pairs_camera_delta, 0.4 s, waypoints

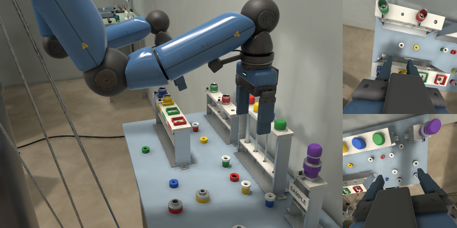R 183 9 747, 4 90 43, 24 41 -88, 94. L 30 -104 1140, 33 82 46, 24 40 -88, 42. Base. Camera 584, -4 -90 -43

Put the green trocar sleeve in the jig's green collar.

R: position x=+0 y=+0 z=+0 | L: position x=+126 y=-41 z=+96 rotation rx=+0.4 ry=+0.1 rz=-0.1 | base forward=+0 left=+0 turn_left=+0.0
